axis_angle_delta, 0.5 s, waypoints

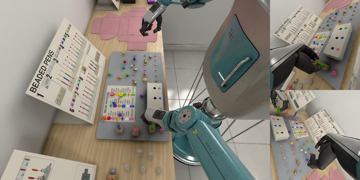R 388 -209 212, 0 0 -100, 87 50 0, 15, tips 17 26 106, 17 68 108, 6 44 74. L 377 180 89, 0 0 -100, -86 50 0, 20, tips 15 -30 124, 24 -64 126, 6 -64 125. Base. Camera 438 398 660, 2 -55 -84, -100 -3 -1

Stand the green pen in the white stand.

right position: 0.0 0.0 0.0; rotation: -0.06 0.07 -1.00 0.3; thumb: 0.0 0.0 0.0; index: 0.0 0.0 -0.1; middle: 0.0 0.0 0.1
left position: 0.0 0.0 0.0; rotation: 0.23 0.77 0.60 0.5; gripper: 0.4; thumb: 0.0 -0.9 0.0; index: 0.0 1.0 0.0; middle: 0.0 0.6 0.0
base: 0.0 0.0 0.0
